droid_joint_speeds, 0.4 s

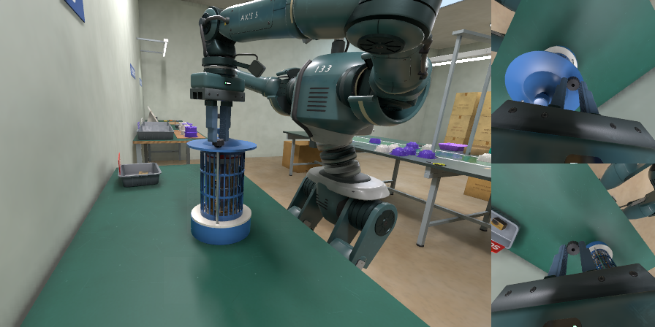R joints 110 48 -87 121 -69 98 -160, 351 -161 299, 0 0 -100, -83 56 0, 23. L joints 103 38 -90 106 102 -95 7, 427 133 257, 0 0 -100, 88 48 0, 23. Torso joints 404. Base. Camera 552 623 320, -35 -91 -24, -94 35 4

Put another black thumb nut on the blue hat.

[0.00, 0.00, 0.00, 0.00, 0.00, 0.00, 0.00, 0.99, -0.12, 0.01, 0.14, 0.01, -0.07, -0.08, -1.97, 1.00, 0.000, 0.000, 0.000, 0.000]
